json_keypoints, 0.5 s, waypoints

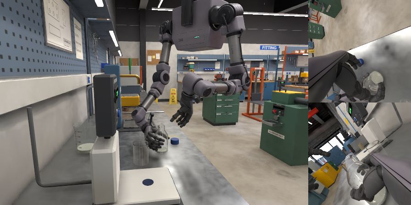R 351 79 66, -36 89 -27, 93 38 2, 49, tips 15 11 124, 23 73 125, 5 76 125, -14 80 121, -35 81 108. L 306 124 162, 49 -41 -76, 87 16 47, 71, tips 15 -4 125, 24 -90 126, 5 -90 125, -15 -91 122, -37 -90 109. Base. Camera 961 738 414, -63 -76 -17, -77 64 0
{"right": {"points": [394.3, -28.1, 98.5, 319.6, 66.1, 65.2, 383.2, 91.9, 66.3], "thumb": [15.2, 11.0, 123.6], "index": [22.9, 73.3, 124.7], "middle": [5.0, 76.0, 124.8], "ring": [-13.8, 80.5, 120.8], "little": [-35.3, 81.3, 107.6]}, "left": {"points": [246.3, 173.6, 253.4, 345.1, 131.3, 183.2, 266.2, 116.8, 140.1], "thumb": [15.1, -3.7, 124.9], "index": [24.4, -89.6, 125.7], "middle": [5.0, -90.0, 125.2], "ring": [-14.7, -90.6, 121.7], "little": [-37.1, -89.9, 108.8]}, "base": [0.0, 0.0, 0.000]}

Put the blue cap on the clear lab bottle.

{"right": {"points": [394.2, -28.2, 98.3, 326.2, 68.6, 64.8, 376.1, 88.9, 65.5], "thumb": [16.3, 50.0, 114.6], "index": [22.9, 53.4, 119.8], "middle": [5.0, 61.2, 119.9], "ring": [-12.8, 72.7, 119.5], "little": [-44.3, 75.3, 108.9]}, "left": {"points": [214.3, 119.3, 250.2, 298.9, 128.9, 154.1, 232.0, 70.6, 132.7], "thumb": [15.1, -3.5, 124.8], "index": [24.3, -89.5, 125.6], "middle": [5.0, -89.6, 125.3], "ring": [-15.0, -90.1, 121.7], "little": [-36.9, -89.9, 108.9]}, "base": [0.1, 0.1, 0.000]}
